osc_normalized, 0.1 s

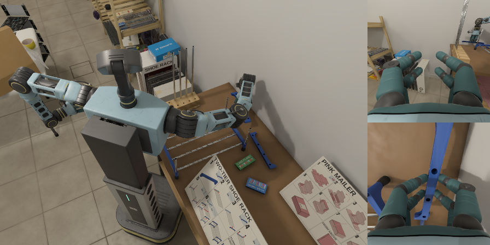R 559 -429 64, 0 0 -100, 68 -73 1, 13, tips 19 -7 130, 19 22 131, -19 16 131, -19 -14 131. L 226 417 179, 87 -50 1, -50 -87 -1, 26, tips 19 21 131, 19 -21 131, -19 -21 131, -19 21 131. Base. Camera -509 -432 1273, 56 20 -81, 33 -95 -1

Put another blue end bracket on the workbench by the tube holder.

[-0.013, 0.024, 0.086, -0.002, -0.001, -0.054, 1.00, 0.000, 0.000, 0.000, 0.000, 0.000, 0.000, 0.000, 0.000, 0.000, 0.000, 0.000, 0.000, 0.000, 0.000, 0.000, 0.000, 0.000, 0.000, 0.54, 0.000, 0.000, 0.000, 0.000, 0.000, 0.000, 0.000, 0.000, 0.000, 0.000, 0.000, 0.000, 0.000, 0.000, 0.000]
